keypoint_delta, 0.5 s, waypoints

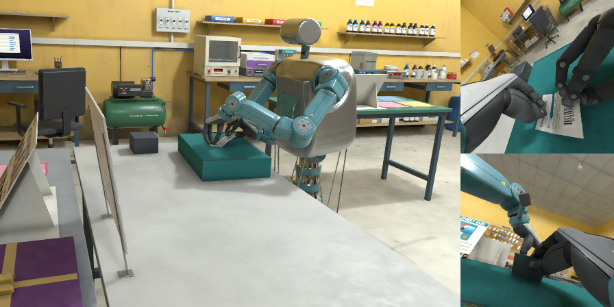R 23 446 1891, -68 36 -64, -51 -86 7, 0, tips 15 40 124, 22 51 126, 5 55 125. L -50 471 1864, -6 100 4, 80 8 -59, 4, tips 15 -38 124, 21 -56 125, 4 -57 125. Base. Camera 568, 1 27 96, 100 -5 0

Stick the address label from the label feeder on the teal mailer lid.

R506493504511519499492490501t500490499i500511500m500508500 L500503500504500498497499503t501501500i500499500m500500500
